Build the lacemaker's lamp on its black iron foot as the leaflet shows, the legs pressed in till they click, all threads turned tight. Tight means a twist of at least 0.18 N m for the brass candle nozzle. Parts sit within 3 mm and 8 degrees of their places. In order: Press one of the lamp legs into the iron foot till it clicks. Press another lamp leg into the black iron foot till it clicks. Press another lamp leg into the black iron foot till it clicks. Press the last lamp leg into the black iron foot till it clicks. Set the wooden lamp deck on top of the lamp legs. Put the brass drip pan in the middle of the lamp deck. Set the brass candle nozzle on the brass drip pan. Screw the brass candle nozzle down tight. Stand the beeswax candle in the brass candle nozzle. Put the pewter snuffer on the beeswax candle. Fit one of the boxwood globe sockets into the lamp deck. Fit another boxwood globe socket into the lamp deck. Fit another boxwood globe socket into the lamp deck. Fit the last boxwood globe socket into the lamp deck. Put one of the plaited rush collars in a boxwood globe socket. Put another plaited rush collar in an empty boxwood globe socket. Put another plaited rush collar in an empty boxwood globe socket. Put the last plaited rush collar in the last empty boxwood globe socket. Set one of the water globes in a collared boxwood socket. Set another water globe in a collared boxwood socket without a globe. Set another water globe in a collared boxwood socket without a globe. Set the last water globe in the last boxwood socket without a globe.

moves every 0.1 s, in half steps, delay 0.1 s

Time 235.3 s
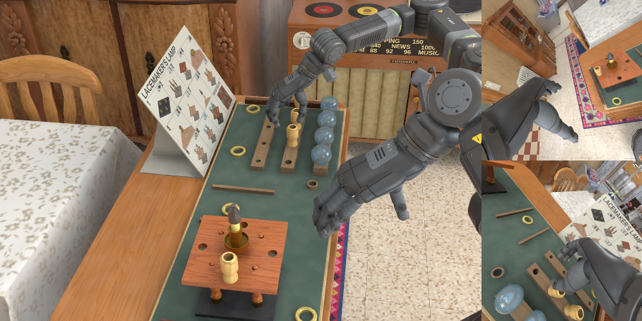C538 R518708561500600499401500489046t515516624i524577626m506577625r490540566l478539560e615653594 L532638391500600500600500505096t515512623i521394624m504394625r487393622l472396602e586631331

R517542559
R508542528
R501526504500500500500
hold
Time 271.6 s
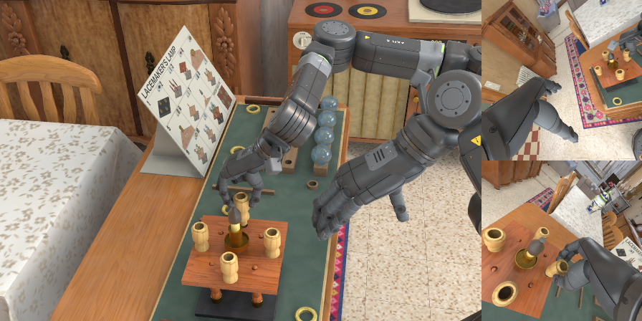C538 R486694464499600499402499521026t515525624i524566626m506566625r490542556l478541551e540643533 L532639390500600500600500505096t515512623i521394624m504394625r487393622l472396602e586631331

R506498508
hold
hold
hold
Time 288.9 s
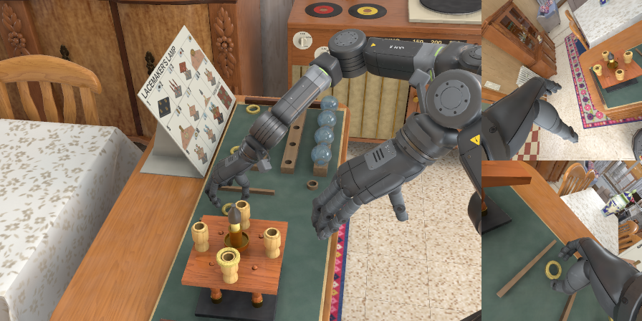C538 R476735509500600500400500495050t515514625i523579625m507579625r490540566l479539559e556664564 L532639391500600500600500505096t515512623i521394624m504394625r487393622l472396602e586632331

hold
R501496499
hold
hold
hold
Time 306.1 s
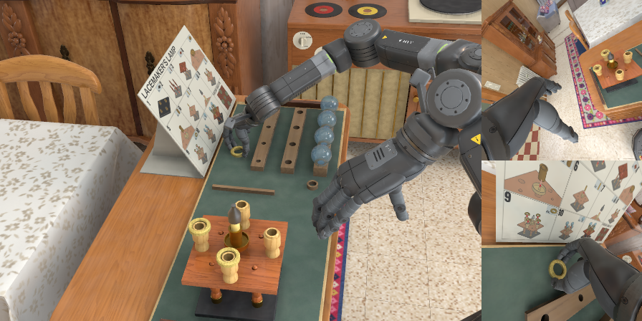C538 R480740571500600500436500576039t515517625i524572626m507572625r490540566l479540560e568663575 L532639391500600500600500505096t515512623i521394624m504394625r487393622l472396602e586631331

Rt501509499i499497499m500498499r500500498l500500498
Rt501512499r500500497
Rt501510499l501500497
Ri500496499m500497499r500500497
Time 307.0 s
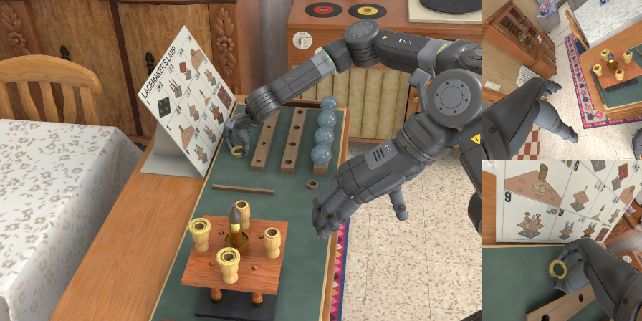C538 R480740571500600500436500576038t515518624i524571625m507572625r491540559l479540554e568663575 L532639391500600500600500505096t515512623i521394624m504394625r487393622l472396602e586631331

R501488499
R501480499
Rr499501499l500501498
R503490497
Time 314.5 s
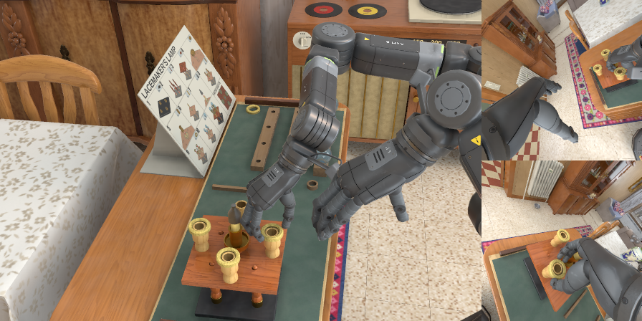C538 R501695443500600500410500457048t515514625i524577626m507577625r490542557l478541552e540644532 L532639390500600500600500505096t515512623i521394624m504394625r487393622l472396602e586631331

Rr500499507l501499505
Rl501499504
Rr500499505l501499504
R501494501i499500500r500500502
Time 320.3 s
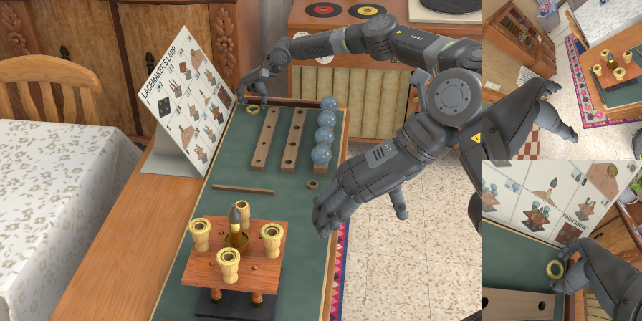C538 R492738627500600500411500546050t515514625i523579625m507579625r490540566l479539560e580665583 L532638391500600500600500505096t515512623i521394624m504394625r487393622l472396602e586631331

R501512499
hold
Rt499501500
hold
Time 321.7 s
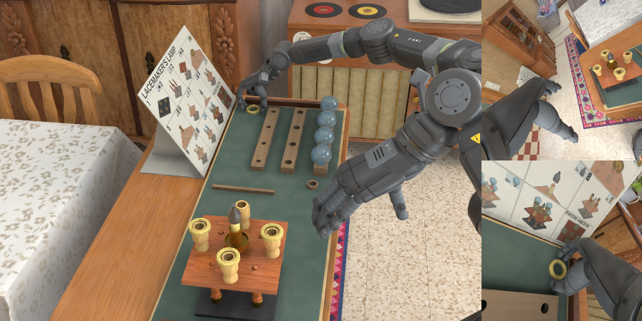C538 R492740627500600500411500546050t515514625i524579625m507579625r490540566l479539560e579666583 L532638391500600500600500505096t515512623i521394624m504394625r487393622l472396602e586631331

Rt500505500i500495500m500495500
Rt500504500i500495500m500495500
Rt500499500i500495500m500495500
Rt500501500i499499500m500499500
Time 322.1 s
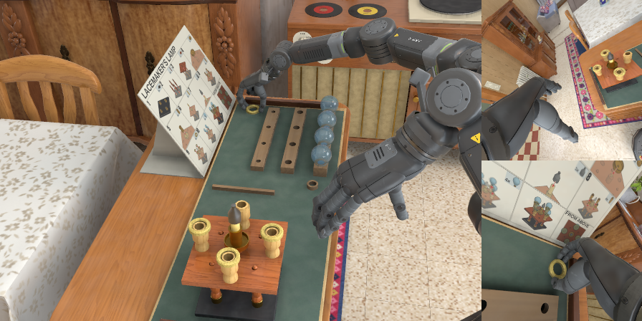C538 R492740627500600500411500546040t515518624i524574626m507573625r490540566l479539560e579666583 L532638391500600500600500505096t515512623i521394624m504394625r487393622l472396602e586631331

Rt500507499i499498499m500499499r500500498l500500499
Rt501511499r500500497l501500497
Ri500497499m500497499
Ri500495500r500500497l501501497
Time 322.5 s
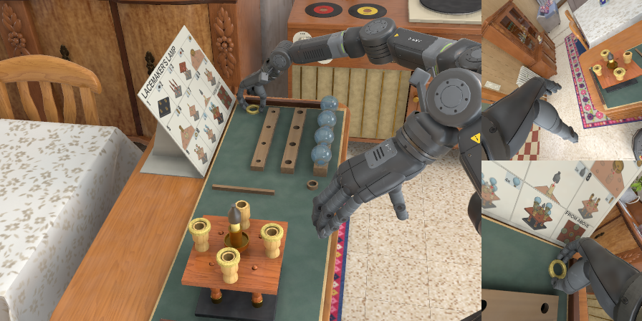C538 R492740627500600500411500546039t515520624i524574625m507573625r490540564l479539558e579666583 L532638391500600500600500505096t515512623i521394624m504394625r487393622l472396602e586631331

Rt500507499m499495499r500500497l501500497
hold
Rr500500497l500500498
hold
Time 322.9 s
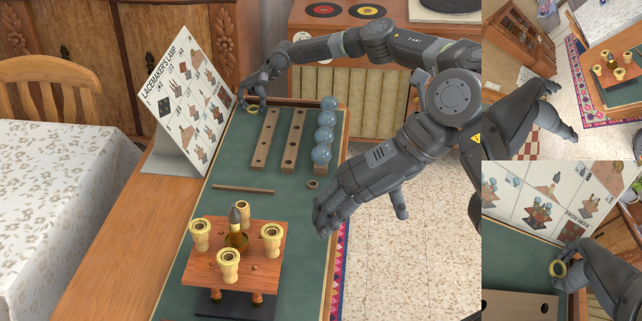C538 R492740627500600500411500546038t515520624i524573626m506573625r490540561l479539554e579666583 L532638391500600500600500505096t515512623i521394624m504394625r487393622l472396602e586631331

R503488497
R503480497r500501498l500501498
R503480497
hold
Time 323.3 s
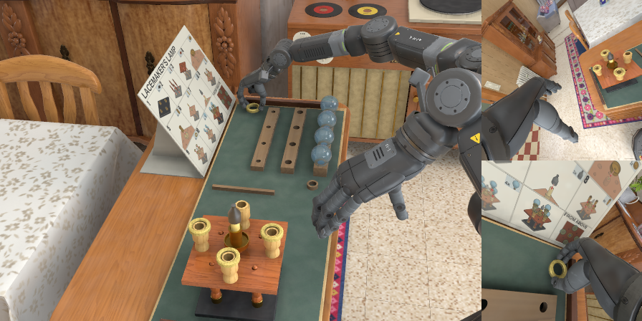C538 R492737627500600500411500546038t515519624i524573626m506573625r490541558l479540552e581665584 L532638391500600500600500505096t515512623i521394624m504394625r487393622l472396602e586631331

Rr500501499l500501499
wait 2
R500492477500498500500r499501499e508482506
R500484455
R497474426500496500500
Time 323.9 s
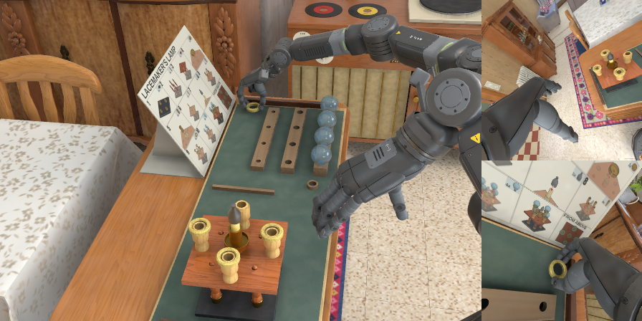C538 R492737624500600500411500545038t515519624i524573626m506573625r490542557l478541551e582662585 L532639391500600500600500505096t515512623i521394624m504394625r487393622l472396602e586631331

R497468407500496500500
R497464390500494500500
R497462384500494500500
R497462384500494500500
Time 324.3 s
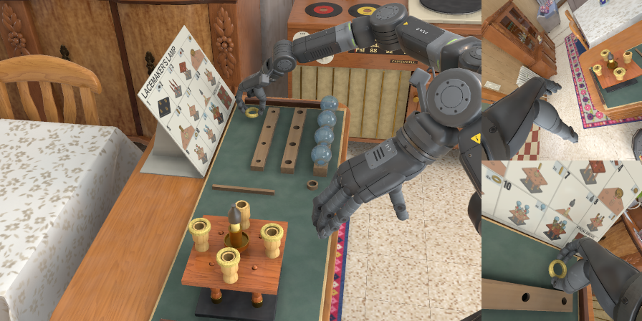C538 R491731606500600500409499542038t515519624i524573626m506573625r490542557l478541551e588657588 L532638391500600500600500505096t515512623i521394624m504394625r487393622l472396602e586631331

R496462383
R496462385499496499500
R495462381499494499500
R496464383499494499500e479484493
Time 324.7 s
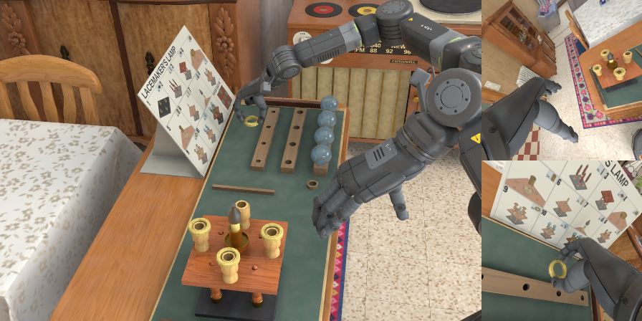C538 R490724584499600500408499540038t515519624i524573626m506573625r490542557l478541551e588656588 L532638391500600500600500505096t515512623i521394624m504394625r487393622l472396602e586631331

R496464380500494500500e470488487
R496462383500494500500e465490484
R496464383500494500500e463490483
R496464385499494499500
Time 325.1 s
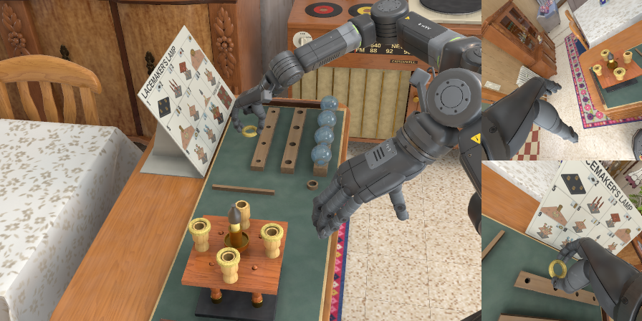C538 R490717561499600501407499536038t515519624i524573626m506573625r490542557l478541551e582653585 L532638391500600500600500505096t515512623i521394624m504394625r487393622l472396602e586631331

R495464384499494499500
R496462383500494500500i499496499m501497500
R497462384500494500500
R497462384500494500500e438482457
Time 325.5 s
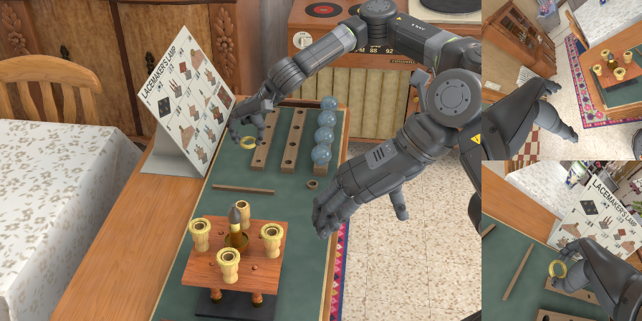C538 R489711539499600500405499532038t515519624i524573626m506573626r490542557l478541551e572651579 L532639391500600500600500505096t515512623i521394624m504394625r487393622l472396602e586631331

R497464384499494499500e436480450
R497464384500494500500e438482446
R497464384500494500500e438484440
R496464385e438480432
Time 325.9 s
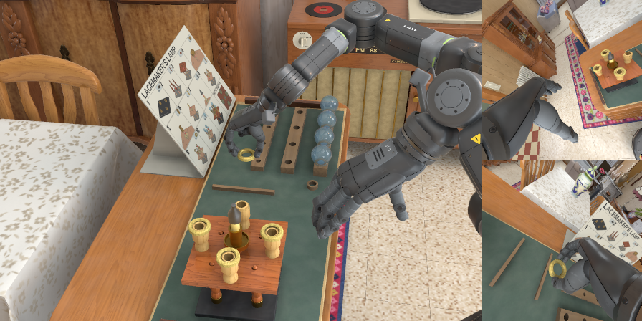C538 R488704516499600500404499529039t515519624i524573626m507573626r490542557l478541551e560648569 L532639391500600500600500505096t515512623i521394624m504394625r487393622l472396602e586631331

R496462385500496500500e439476425
R497464384500494500500
R499460385500494500500
R497462387500494500500
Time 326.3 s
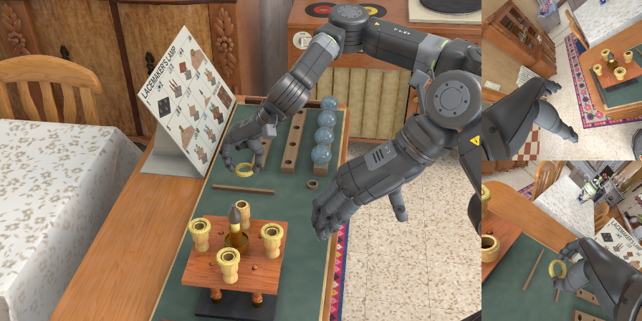C538 R487697493500600500403499525039t515519624i524573626m507573626r490542557l478541551e549644554 L532639390500600500600500505096t515512623i521394624m504394625r487393622l472396602e586632331

R497464387500494500500e458478412
R497466390500494500500e463478409
R499472400499494501500e469482412
R500494429
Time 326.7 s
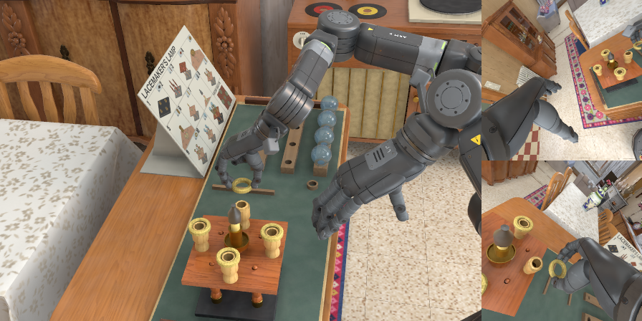C538 R486690471500600501402500522039t515519624i524573626m507573626r490542557l478541551e542640537 L532639390500600500600500505096t515512623i521394624m504394625r487393622l472396602e586631331

R501510462
R501514490
hold
R500500503
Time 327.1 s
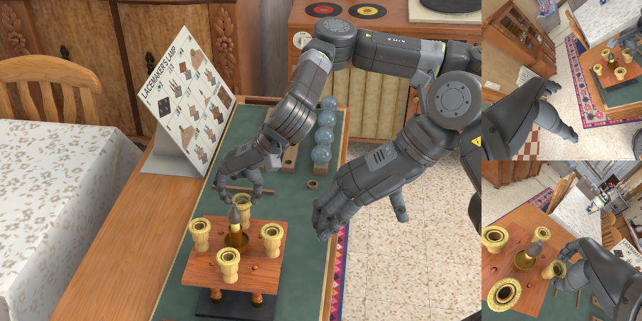C538 R486692464499600500402499521039t515519624i524573626m507573626r490542557l478541551e540641533 L532639390500600500600500505096t515512623i521394624m504394625r487393622l472396602e586631331

hold
hold
hold
R503498503
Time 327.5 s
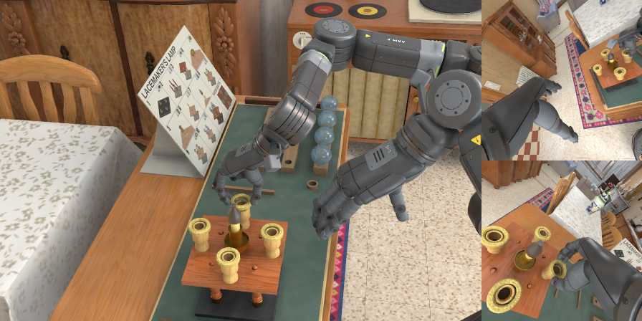C538 R485692463499600500402499521039t515519624i524573626m507573626r490542557l478541551e540641533 L532639390500600500600500505096t515512623i521394624m504394625r487393622l472396602e586631331

R504498507m499496498
hold
hold
hold
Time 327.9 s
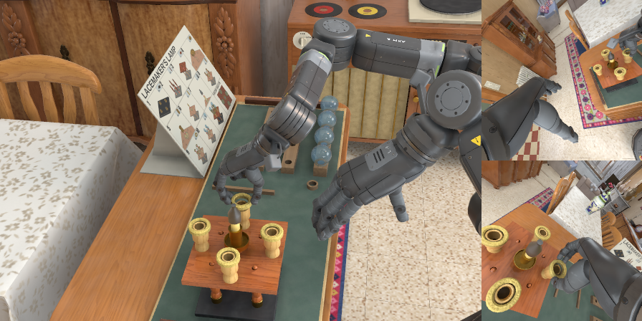C538 R486692464499600500402499521038t515519624i524573626m506573625r490542557l478541551e540641533 L532639390500600500600500505096t515512623i521394624m504394625r487393622l472396602e586631331

hold
R501500501
R501504501
R500506503
R500506503
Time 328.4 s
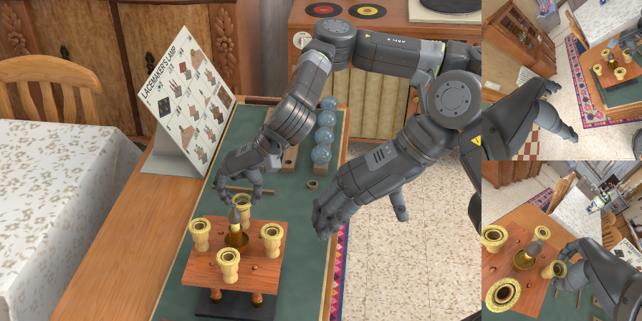C538 R486693464499600500402499521038t515519624i523573626m506573625r490542557l478541551e540642533 L532639390500600500600500505096t515512623i521394624m504394625r487393622l472396602e586631331

R501506501
R503506503
R503504503
hold
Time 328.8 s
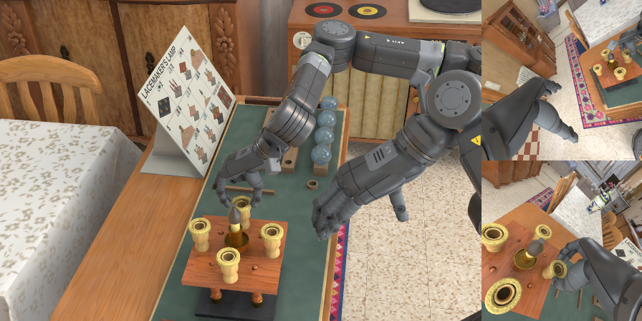C538 R486694464499600500402499521038t515519624i523573626m506573625r490542557l478541551e540643533 L532639390500600500600500505096t515512623i521394624m504394625r487393622l472396602e586631331

hold
hold
Rt500504500i500498500m500498500
Rt501500500i500499500m500499500
Rt500499500i500501500m500501500
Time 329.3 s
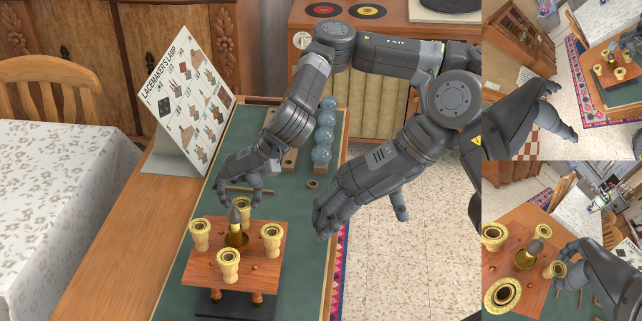C538 R485695464499600500402499521040t515519625i524573626m506573625r490542557l478541551e540643533 L532639390500600500600500505096t515512623i521394624m504394625r487393622l472396602e586631331

Rt500499500i500502500m500502500
Rt500498500i500503500m500503500
Rt500497500i500503500m500503500
Rt500492500i500508500m500508500r500500502l500499502
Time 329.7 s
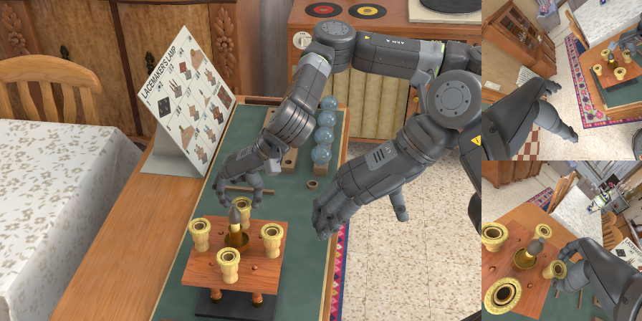C538 R485695464499600500402499521045t515516625i524576626m506576625r490542557l478541551e540643533 L532639390500600500600500505096t515512623i521394624m504394625r487393622l472396602e586631331

Rt500489500i500512500m500512500r501497504l500498505
Rr500498506
Rr500500504
Rr500499503l501500502
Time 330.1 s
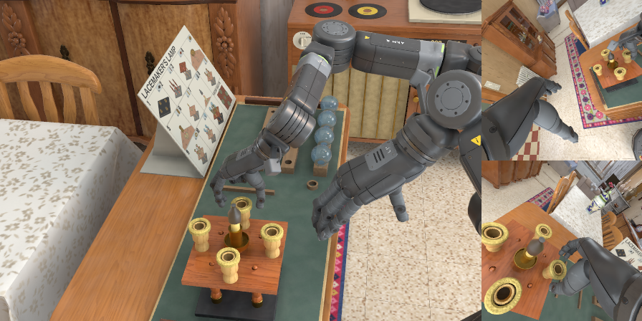C538 R485695464499600500402499521066t515506625i524588626m506587625r490540562l478539556e540643533 L532639390500600500600500505096t515512623i521394624m504394625r487393622l472396602e586631331

Rr500500502l501500502
Rr500500502
Rr500500502l500500502
R503488503r500500502
R503468503
R513462518500496500500
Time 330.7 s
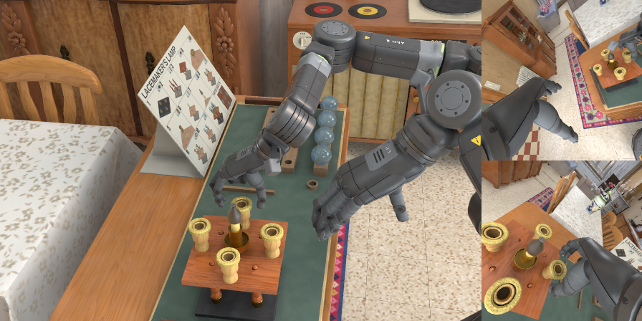C538 R486694464499600500402499521067t515505625i524588626m506587625r490540566l478539559e540642533 L532639390500600500600500505096t515512623i521394624m504394625r487393622l472396602e586631331

R531474548500490500500
R551496576501484499500e535494592
R559512593500480500500
R563522601499478499500
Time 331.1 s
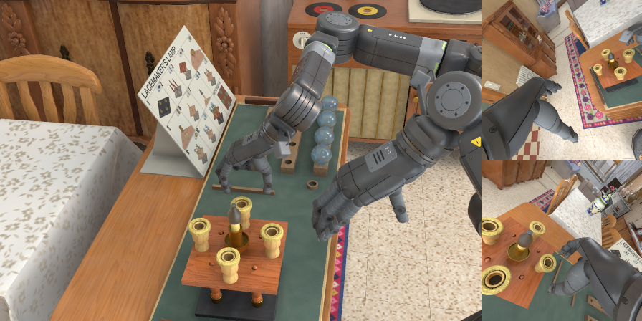C538 R492690474499600501401499513067t515505625i524588626m506587625r490540566l478539559e546640548 L532639390500600500600500505096t515512623i521394624m504394625r487393622l472396602e586631331

R565528599499478499500
R563526598501478499500
R563526595501478499500e589518603
R563526598500478497500e602516599
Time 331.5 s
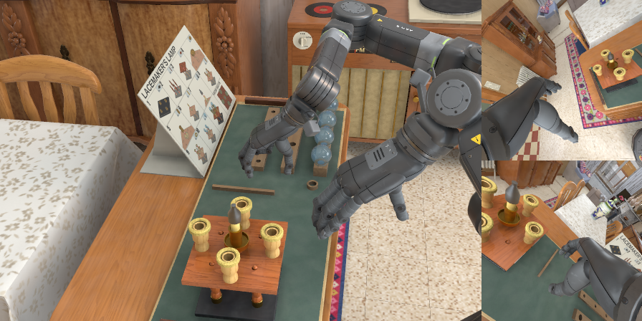C538 R504695493499600501400499498067t515505625i524588626m506587625r490540566l478539559e561645570 L532639391500600500600500505096t515512623i521394624m504394625r487393622l472396602e586631331

R565526596499478499500
R563526598500478500500
R563528598500478500500
R563528598501478499500
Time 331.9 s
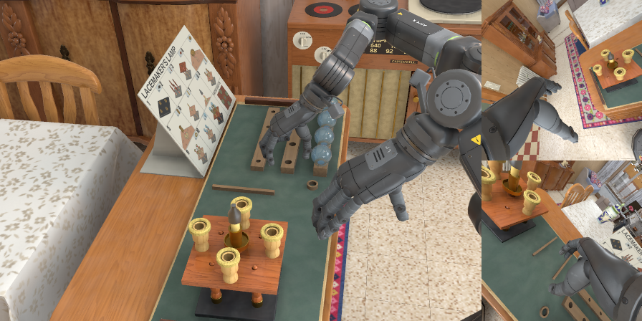C538 R516701512499600500401499483067t515505625i524588626m506587625r490540566l478539559e584650586 L532639391500600500600500505096t515512623i521394624m504394625r487393622l472396602e586631331

R565528596501478499500
R563526595500478500500
R561526595499478499500
R558528592499478499500
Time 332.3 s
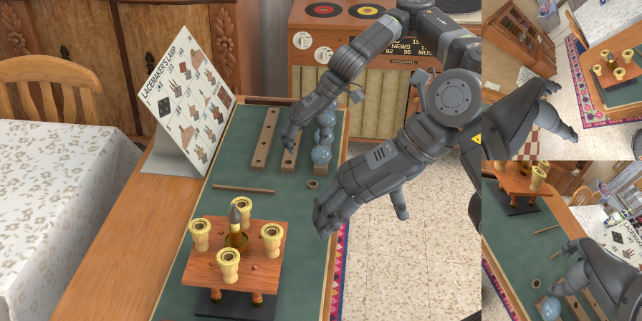C538 R528706531499600500405500469067t515505625i524588626m506587625r490540566l478539559e611653594 L532638391500600500600500505096t515512623i521394624m504394625r487393622l472396602e586631331

R554532585501480499500
R541536564501484499500e578508496
R523538534
R506532511
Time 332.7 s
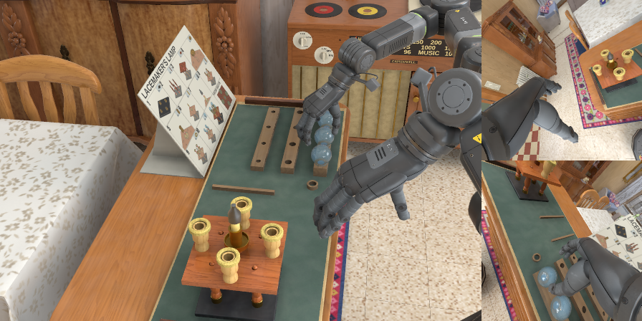C538 R538713546500600500409500458067t515505625i524588626m506587625r490540566l478539559e627655593 L533638391500600500600500505096t515512623i521394624m504394625r487393622l472396602e586632331

R499516501
hold
hold
hold
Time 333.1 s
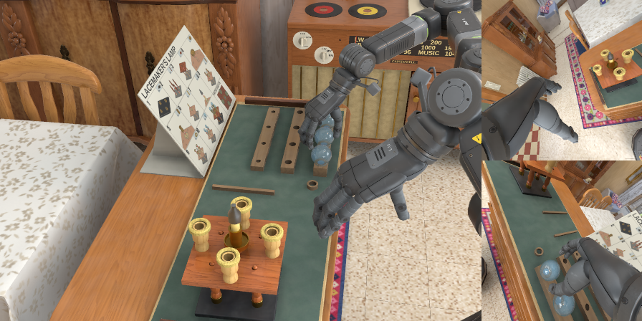C538 R538716546501600500410501457067t515505625i524588626m506587625r490540566l478539559e627655593 L532638391500600500600500505096t515512623i521394624m504394625r487393622l472396602e586632331

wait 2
R497498497
R496498496
R496500496
hold
